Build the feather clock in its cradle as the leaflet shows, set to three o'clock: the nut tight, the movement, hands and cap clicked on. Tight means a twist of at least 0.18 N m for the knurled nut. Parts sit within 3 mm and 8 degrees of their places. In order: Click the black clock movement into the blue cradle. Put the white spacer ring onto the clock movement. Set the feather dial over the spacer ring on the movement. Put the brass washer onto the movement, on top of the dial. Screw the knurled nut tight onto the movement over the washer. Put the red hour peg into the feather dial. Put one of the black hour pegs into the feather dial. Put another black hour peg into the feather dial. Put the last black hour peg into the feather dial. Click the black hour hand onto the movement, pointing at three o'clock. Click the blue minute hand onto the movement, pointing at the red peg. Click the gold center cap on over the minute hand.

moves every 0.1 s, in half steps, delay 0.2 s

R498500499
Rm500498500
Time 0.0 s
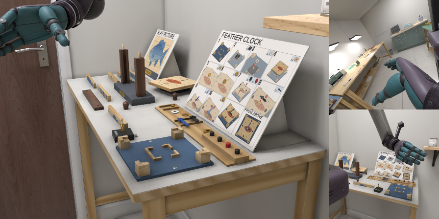C519 R441520405522537410404490473096t515488623i521606624m504606625r487607622l472604602e408434466

Ri498500500m500481499r500489501l500498501
Ri496500500m500456485r500458494l502476507
Ri495500500m502445462r502437467l506446496
Rm502459456r503449447l507439468
Ri498500500m502482469r502477457l505461455
Rl501489465
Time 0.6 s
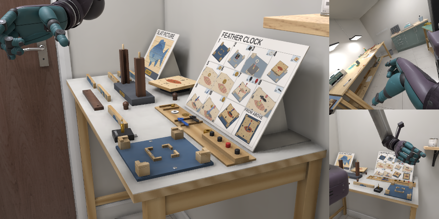C519 R441521405522537410404490473073t515488623i516605624m505548591r489543591l477550598e408434466

Rm500499494r500500496l500501484
Rm500500495r500500498l500501494
Rr500501495l501500497 B504502500
Rr500501496 B513505500
Rr500500498 B525511500
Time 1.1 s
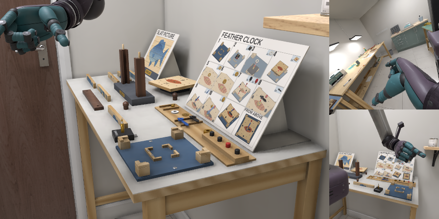C519 R441520405522537410404490473072t515488623i516605624m506544574r490540569l478539561e408434466

Rr500500499 B537516500
B548521500
B555524499
B558525499
B558525500
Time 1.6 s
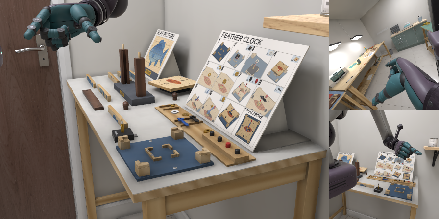C519 R462521420522537410404490473072t515488623i516605624m506544574r490540566l479539560e427434479

B556524500
B551522500
B542518499
B531513500
B519508500
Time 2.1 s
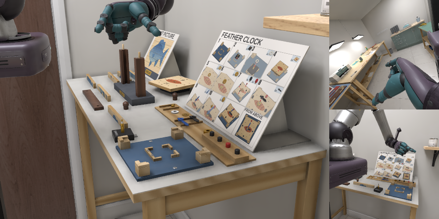C519 R484521436522537410404490473072t515488623i516605624m506544574r490540566l479539560e451434497

hold
hold
hold
hold
hold
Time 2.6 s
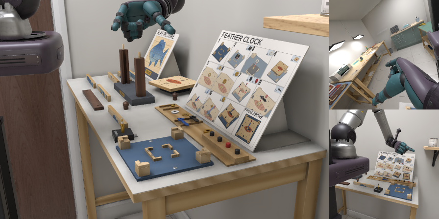C519 R487520438522537410404490473072t515488623i516605624m506544574r490540566l479539560e455434499

hold
hold
hold
R498496499505506496500t500508502i500493502
R500492500510514493500t500512501i500489501
R501492502519524488500t500511501i500488501
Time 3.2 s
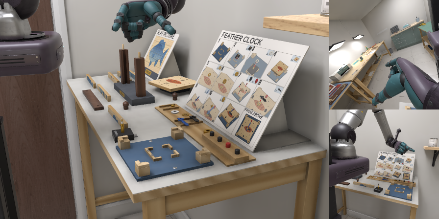C519 R488520438522537410404490473072t515488623i516605624m506544574r490540566l479539560e455434499

R501494502523530485500t500511500i500488500
R501500502527532484500t500504501i500495501
R499506502526534482500t500519500i500481500m500500498r500500498l500501498
R497512505526534482500t500504500i500496500m501500500r500500499l500500499
R497516505526534482500t501518498i501482498m500500498r500500498l500500498
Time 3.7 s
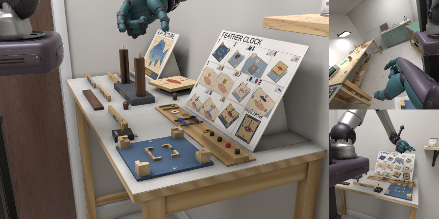C519 R488520439509549413400502491047t515504625i516588626m506544574r490540566l479539560e453432495

R497520505528534483500t500494499i500508499m500500501r500500501l500500501
R497524505528534483500
R495528506528534483500i499512500
R496530507526534482500
R496534507526532482500
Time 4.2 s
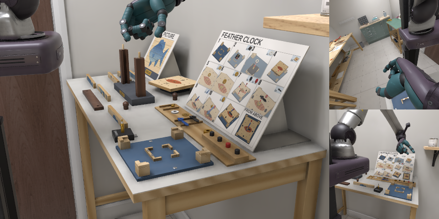C519 R487525441495565424403514518040t515509624i515585625m506544574r490540566l478539559e454432489

R496538507526534482500
R493540506528534481500
R493544506528534481500
R495546506528534481500
R493550506527534484500
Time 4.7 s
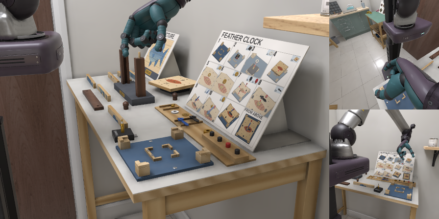C519 R486534443487579440413520545044t515507624i515587625m506544574r490540566l478539559e454433482

R493552506527534484500
R493556506528532481500
R493558506528532481500
R493560504528534481500
R493562504526534482500
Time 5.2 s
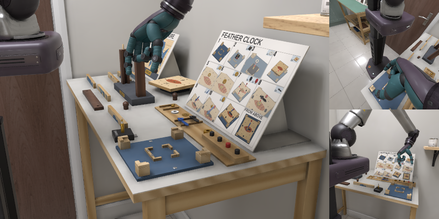C519 R485545445486591461430519568044t515507624i515587625m506544574r490540566l478539559e456435474

R493564504526534482500
R493564504526534482500
R492564502528534481500
R492558500526532482500
R494550502523528485500e501526448
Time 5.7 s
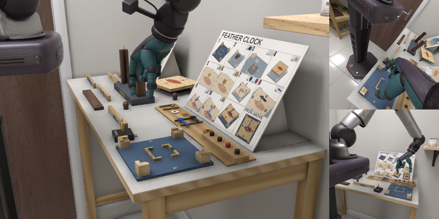C519 R485559447491598482452511587044t515507624i515587625m506544574r490540566l478539559e457440462

R494538502519522488500e500522458
R496526501514518490500
R496516499510512493500
R496508499
R498504501503504497500
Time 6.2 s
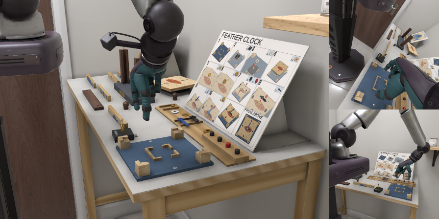C519 R484569448498600498469502595044t515507624i515587625m506544574r490540566l478539559e457445452

hold
hold
hold
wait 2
R494498500
hold
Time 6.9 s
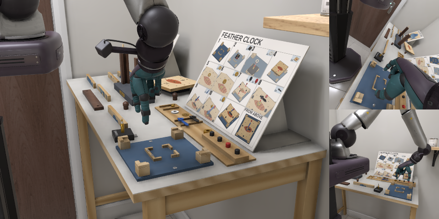C519 R484570448500600500472500596044t515507624i515587625m506544574r490540566l478539559e457445451

hold
R496498501
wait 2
R490480515498500494500
R481464535495500489500
R466468568493500483500
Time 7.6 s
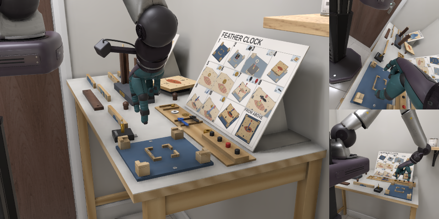C519 R484570448500600500472500596044t515507624i515587625m506544574r490540566l478539559e456444452

R456488598491500484500
R451514617
R450530619
R452546614500500506500e526508524
R454556607502500514500e549526519
